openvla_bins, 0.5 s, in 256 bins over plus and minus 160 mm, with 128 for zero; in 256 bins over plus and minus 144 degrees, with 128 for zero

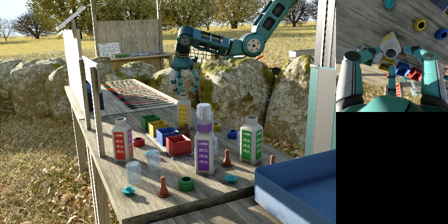R 70 -99 1395, 8 96 27, 29 24 -93, 61, tips 0 -39 153, 34 20 152, -34 20 152. Base. Camera 1250, -5 -96 -26

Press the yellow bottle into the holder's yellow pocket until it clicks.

128 128 128 127 112 125 107 128 128 128 128 128 128 128 128 128 128 128 128
